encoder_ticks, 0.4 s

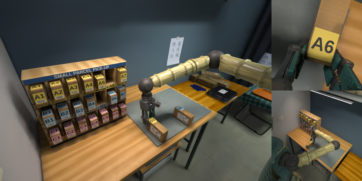R joints 88 40 77 101 -79 -80 -106, 683 -119 66, -25 6 -97, 25 97 0, 42. Torso joints 701. Base. Camera 393 433 649, 51 -69 -51, -79 -61 4
3051,2502,2922,3201,1145,1136,836,42,701,0,0,2048

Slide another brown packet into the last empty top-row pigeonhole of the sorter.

3083,2510,2946,3216,1181,1130,979,38,704,0,0,2048
